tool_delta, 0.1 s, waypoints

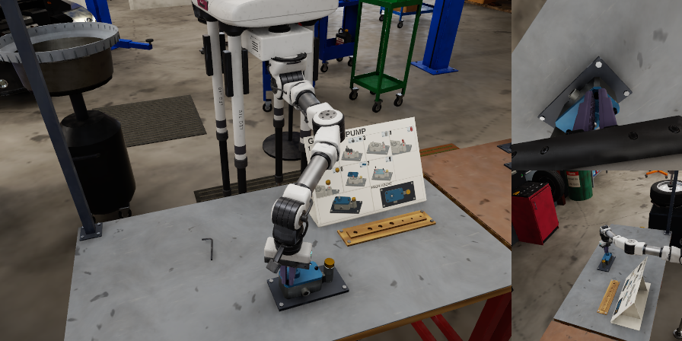R 58 793 680, 1 100 1, -97 1 24, 8. Base. Camera 872, -2 55 83, 100 3 0

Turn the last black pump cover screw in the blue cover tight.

R500501501500500498509 B500500500
